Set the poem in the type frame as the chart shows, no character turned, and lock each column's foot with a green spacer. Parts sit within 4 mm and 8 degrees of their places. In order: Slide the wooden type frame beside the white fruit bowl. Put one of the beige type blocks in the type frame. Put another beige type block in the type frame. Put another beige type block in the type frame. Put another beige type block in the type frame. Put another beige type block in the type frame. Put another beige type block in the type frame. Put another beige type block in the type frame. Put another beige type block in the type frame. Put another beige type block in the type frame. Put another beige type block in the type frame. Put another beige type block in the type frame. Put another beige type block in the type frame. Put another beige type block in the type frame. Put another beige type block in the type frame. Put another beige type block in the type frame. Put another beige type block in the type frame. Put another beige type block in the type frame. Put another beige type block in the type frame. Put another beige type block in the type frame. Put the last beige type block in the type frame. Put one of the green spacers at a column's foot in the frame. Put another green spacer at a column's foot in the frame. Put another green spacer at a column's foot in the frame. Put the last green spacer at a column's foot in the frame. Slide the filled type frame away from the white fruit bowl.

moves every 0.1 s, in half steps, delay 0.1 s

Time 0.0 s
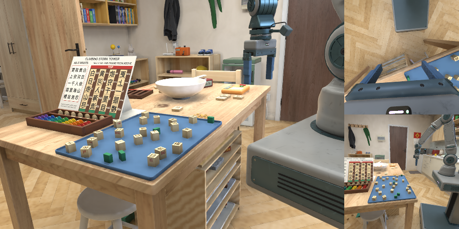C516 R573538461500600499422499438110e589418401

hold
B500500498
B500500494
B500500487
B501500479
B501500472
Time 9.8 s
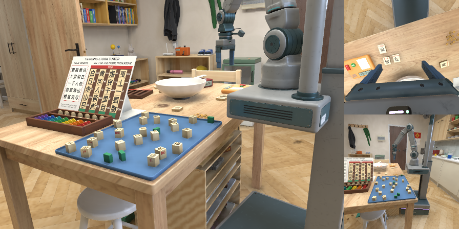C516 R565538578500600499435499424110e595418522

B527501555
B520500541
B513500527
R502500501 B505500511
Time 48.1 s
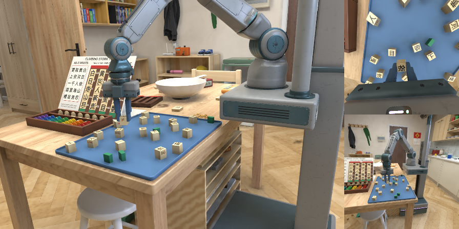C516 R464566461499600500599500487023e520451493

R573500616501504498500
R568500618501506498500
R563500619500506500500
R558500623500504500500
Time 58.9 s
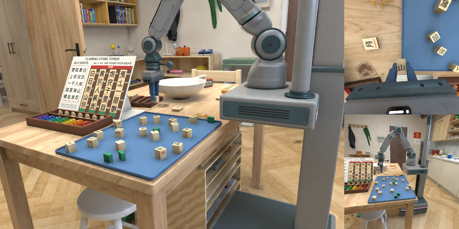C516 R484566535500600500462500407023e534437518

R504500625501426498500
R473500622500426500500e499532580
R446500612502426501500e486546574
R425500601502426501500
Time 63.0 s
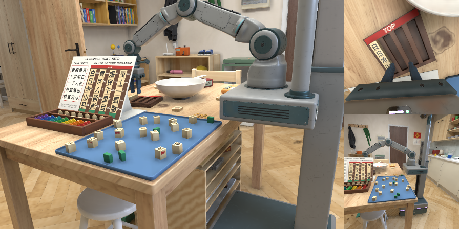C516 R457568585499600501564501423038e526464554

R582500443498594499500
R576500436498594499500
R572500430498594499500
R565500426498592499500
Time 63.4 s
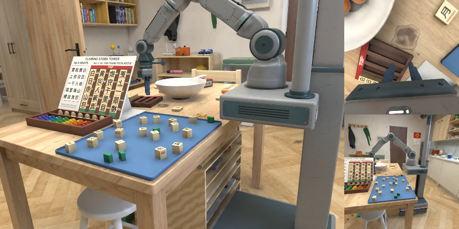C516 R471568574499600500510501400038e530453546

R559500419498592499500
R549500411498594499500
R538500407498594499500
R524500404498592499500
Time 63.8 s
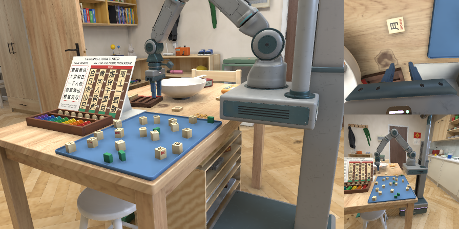C516 R483568557499600500445500416038e532443531

R514500403498592499500
R504500401500594500500
R494500400500594500500
R483500400498594499500
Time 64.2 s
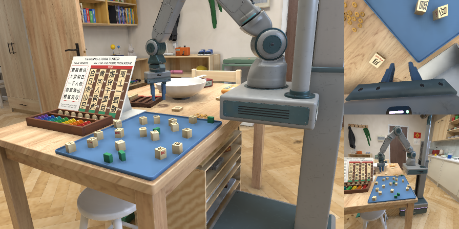C516 R486568537500600501405500469038e531439514

R475500404497594501500
R468502406499592502500e490518403
R461506407500592500500
R459508413498588499500
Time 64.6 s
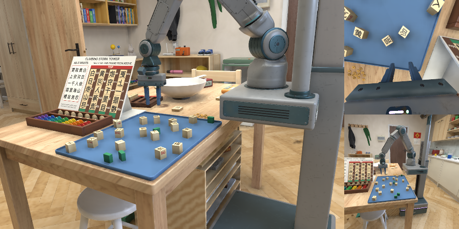C516 R480568517500600500406500535038e530441494

R460512424499582502500
R467514439499566502500
R476514455499548502500
R485512476500528500500
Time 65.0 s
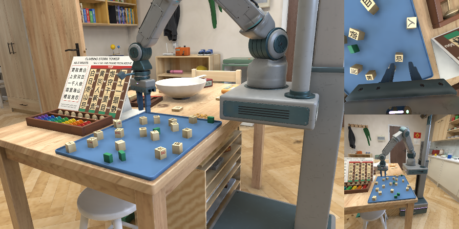C516 R472571501500600500441500580038e527449476

R493506491500512500500
hold
hold
hold
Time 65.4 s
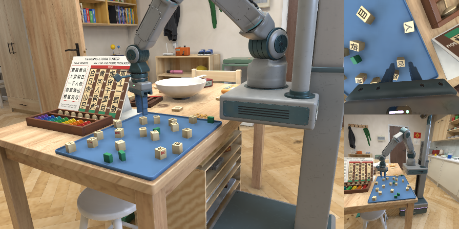C516 R471572500500600500445500584038e526450474

hold
R504516501
R506532502
R504538501
R503530499
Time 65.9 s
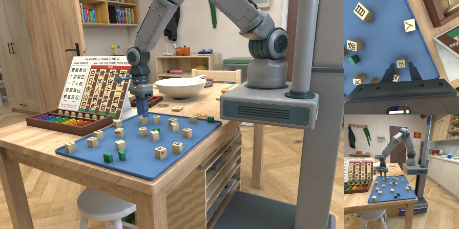C516 R472576500500600500445500583038e524453475

R502516501
hold
R500500500
hold
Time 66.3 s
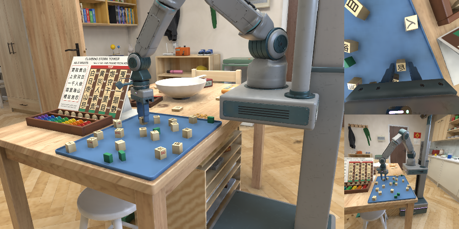C516 R472580500500600500445500583038e523454475

hold
hold
R500500500500500500478
hold
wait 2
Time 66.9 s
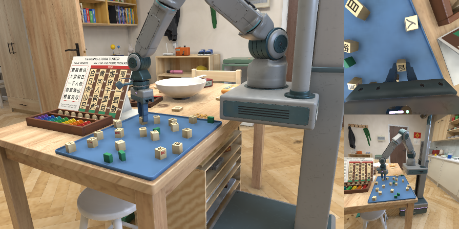C516 R472580500500600500445500583023e523454475

R500488500
R500468500
R503452503500496500490
R505446508500492500500
R511452517500482500500
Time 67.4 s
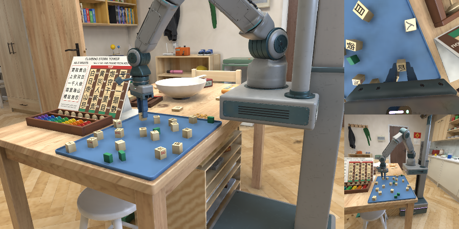C516 R472574500500600500444500583023e526450475

R517462530500468500500
R525476549500448500500
R533490567501430498500
R536498581501416498500
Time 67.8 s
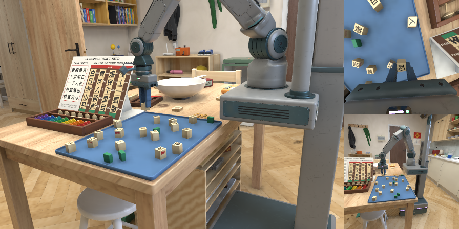C516 R476566506500600500426500568023e530443481

R538500590501406498500
R535500596501402498500
R528500599500402500500
R517500600500402500500
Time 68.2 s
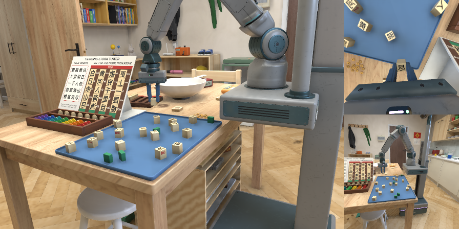C516 R484566527500600500400500500023e532438504

R508498601501400498500
R497500601501400498500
R485500601500402500500
R471500598502402501500
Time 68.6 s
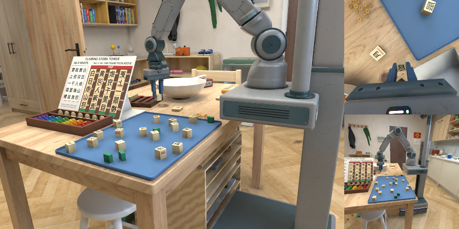C516 R485566545500600500419500441023e533439518

R458500591502402501500e491532571
R447500583502400501500
R436500577501400498500
R427500572503402499500
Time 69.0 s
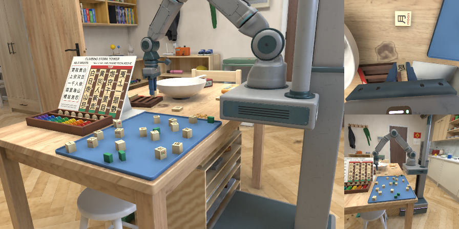C516 R476566564500600500478500403023e531445534

R420500562502402501500
R416502557500402500500
R413504552500400500500
R414508543502406501500
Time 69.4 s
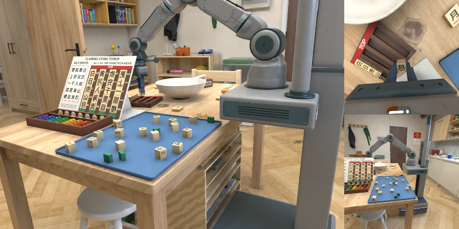C516 R458566579501600500555499416023e525463550

R421508535501416503500
R435510526501432503500
R451512518502450501500
R469510510502470501500
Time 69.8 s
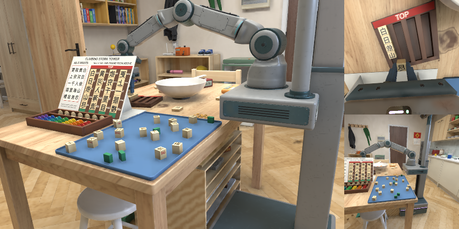C516 R443568586500600500591500459023e519480554

R486504503500486500500
hold
hold
hold
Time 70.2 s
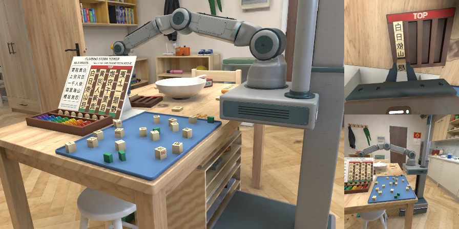C516 R440569587500600500595500468023e517484554

hold
R500512500
R500524500
R499530502500498500500
R499526502
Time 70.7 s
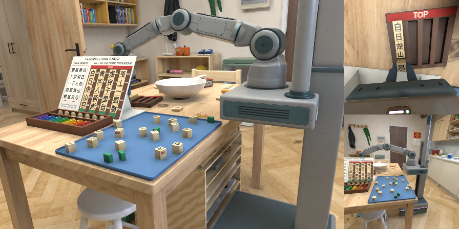C516 R440572587500600500595500468023e517486555

R501524503
R501520503
R501516503
R501514503
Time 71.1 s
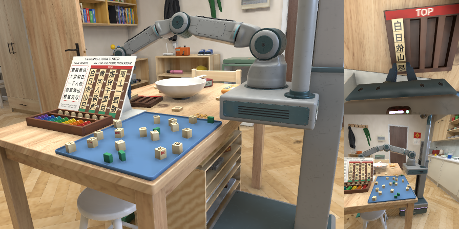C516 R440577587500600500595500468023e516488555

hold
hold
hold
R500500500500500500510
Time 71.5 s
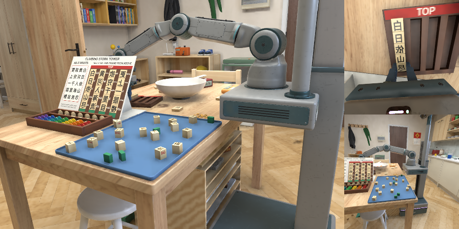C516 R440578587500600500595500468023e516489555

R500500500500500500508
hold
R500500500
R500488500
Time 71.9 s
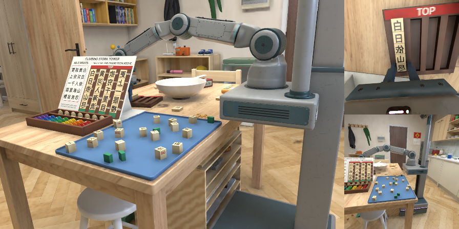C516 R440578587500600500595500468031e516489555

R500466500
R510450497500502500500
R525454490500504500500
R546470478500506500507
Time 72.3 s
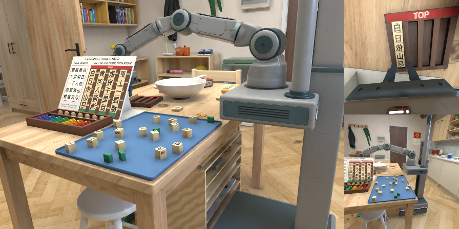C516 R441571587500600500595500468031e517485555

R570486466500510500500
R591496454500514500500
R604498442498516499500
R607500428498516499500
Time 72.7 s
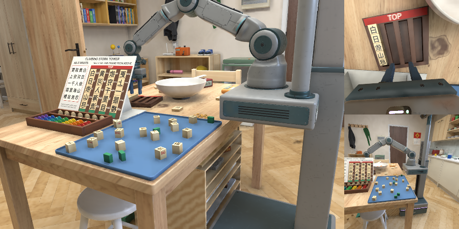C516 R457568579499600501592501460038e526466554

R606500419498516499500
R600500413498516499500
R594500406499516497500
R584500398499516497500
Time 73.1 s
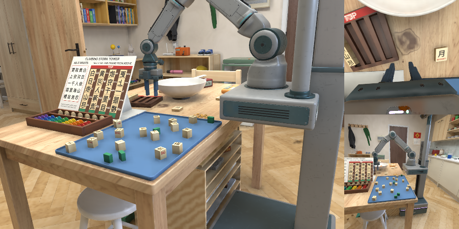C516 R481568560499600500585501448038e538444544

R574500391499516497500
R564500387498518499500
R557500383500518500500
R547500377500516500500
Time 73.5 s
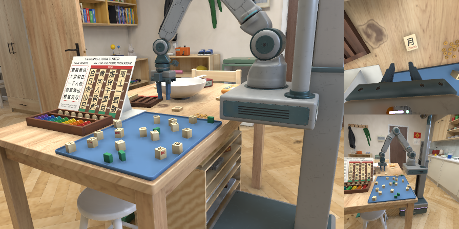C516 R494568540499600500579500439038e541437534

R536500372498516499500
R525502373498516499500
R517504370498516499500
R511506374499516497500
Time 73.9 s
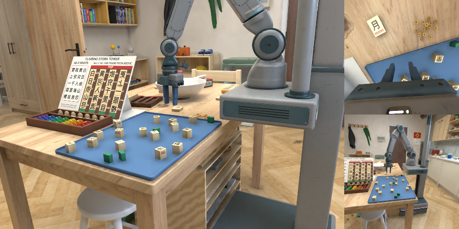C516 R501569511499600500570501429038e541431513

R505510387498514499500
R500514411500512500500
R498518435500508500500
R497514461498504499500
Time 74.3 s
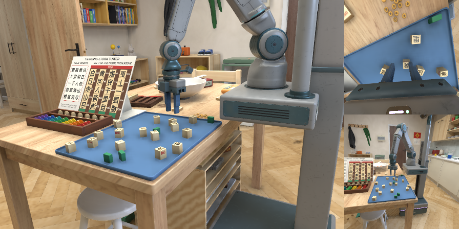C516 R502571491500600501564501423038e538433500

R498506482
R499500496
hold
hold
hold
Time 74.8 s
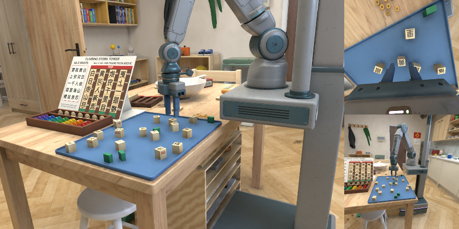C516 R502572489500600500563500423038e537434499

R500516500
R500532500
R500538500
R500530500
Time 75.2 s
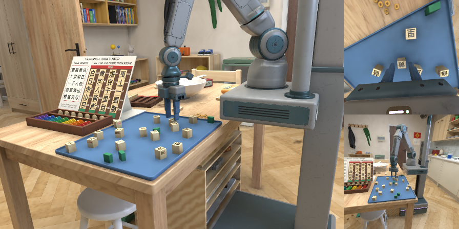C516 R502577489500600500563500423038e533437498

R503516499
hold
hold
hold
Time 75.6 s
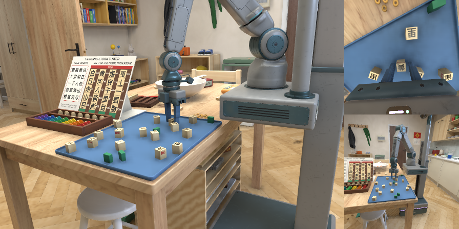C516 R502579489500600500563500423038e532438498

hold
R500500500500500500478
hold
hold
hold
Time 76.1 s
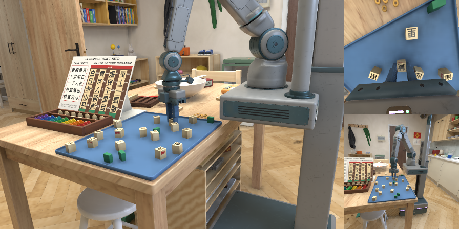C516 R502579489500600500563500423023e532438498

R499488502
R499468502
R501452504500502500490e540468502
R499446508500506500500e544466503
R494452521500514500500e538472514
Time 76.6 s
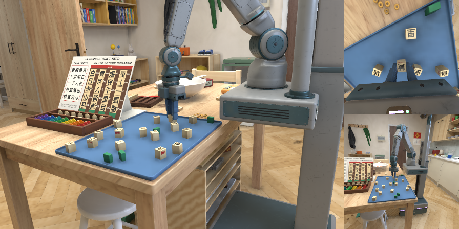C516 R502574489500600500563500422023e536435498

R491464543500524500500
R486478567500538500500
R480490591500554500500
R474498608500564500500
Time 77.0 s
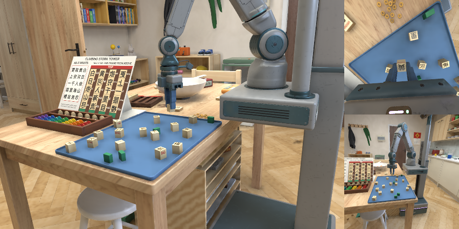C516 R499566500500600500544500410023e542430504

R472500619500570500500
R468500623500574500500
R466500624500574500500
R465500621500574500500
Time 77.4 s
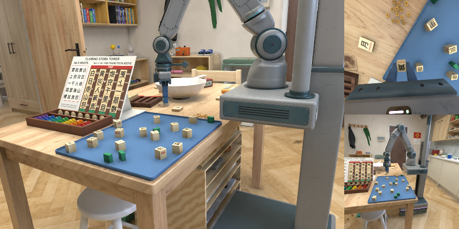C516 R494566521500600499501499400023e539432511

R463500621502574501500
R461500620502574501500
R459500619500572500500
R455500618500572500500
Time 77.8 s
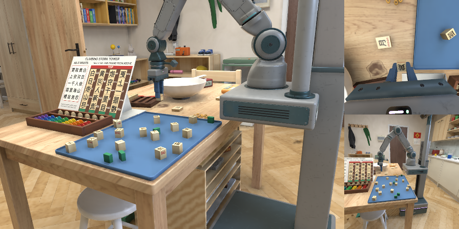C516 R486566546500600500449500414023e533438519

R453500617502574501500
R451500616502574501500
R451500616501574503500
R448502615499574502500
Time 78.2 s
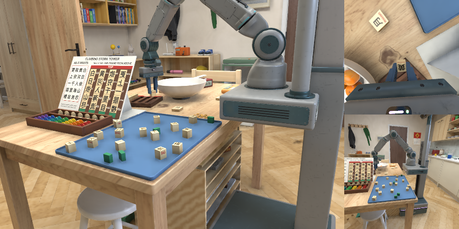C516 R474566573501600500409501458023e523452529

R446502612499574502500
R447506606502568501500
R452508597502562501500
R459512577501552503500
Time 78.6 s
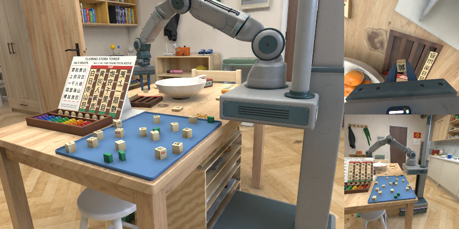C516 R464566594501600500400501503023e517465538

R469514555501538503500
R482510532501522503500
R493504514
R499500504500502500500
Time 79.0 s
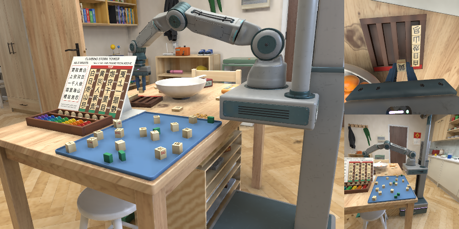C516 R458569606500600500405500531023e514479546

hold
hold
hold
R499504502
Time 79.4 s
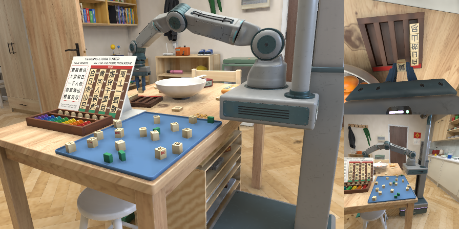C516 R457569607500600500405500532023e514480546

R498510506
R500516506
R501520503
R500524500
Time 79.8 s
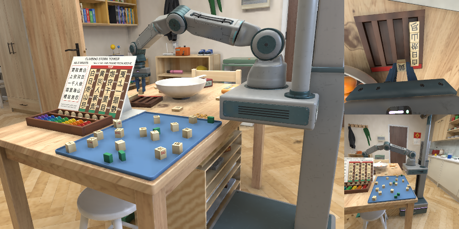C516 R457572607500600500405500532023e514483548

R499524502
R501522504
R503520503
R502518501
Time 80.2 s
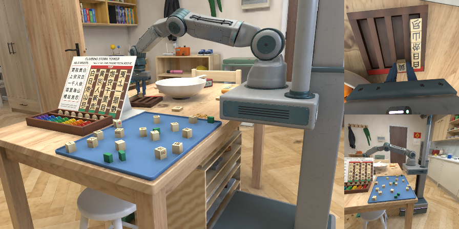C516 R458576608500600500405500532023e513485548

R499516502
R499508502
hold
hold
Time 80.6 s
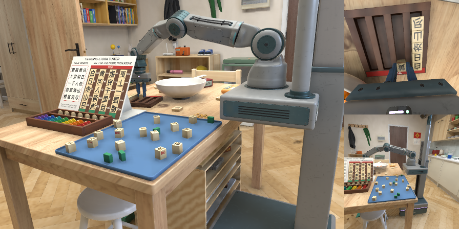C516 R457578608500600500405500532023e513487549

R500500500
hold
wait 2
R500500500500500500510
R499500502500500500508
